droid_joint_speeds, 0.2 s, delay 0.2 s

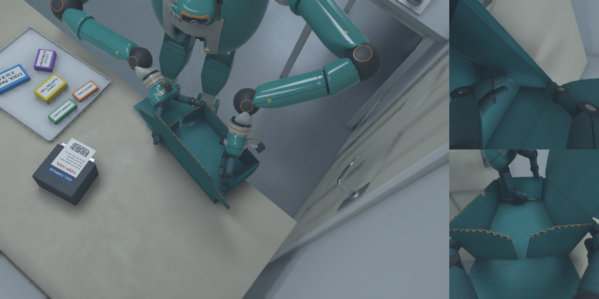R joints 47 34 -60 114 17 -31 121, 433 107 894, 47 82 -34, 87 -49 3, 126, tips 0 -97 131, 12 95 133, -12 95 133. L joints 89 73 -95 117 43 -60 -87, 545 276 909, 62 10 -78, 77 14 62, 59, tips 0 42 145, 12 -34 146, -12 -33 146. Torso joints 474. Base. Camera 992 248 1963, -45 0 -89, -34 93 17

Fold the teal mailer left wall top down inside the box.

[-0.01, 0.00, 0.00, -0.01, 0.00, 0.01, 0.00, 0.00, 0.000, -0.014, -0.012, 0.000, 0.011, -0.010, 0.000, 0.011, -0.010, 0.00, 0.00, 0.00, 0.00, 0.00, 0.00, 0.00, 0.65, 0.000, 0.000, 0.000, 0.000, 0.000, 0.000, 0.000, 0.000, 0.000, 0.000, 0.000, 0.000, 0.00]
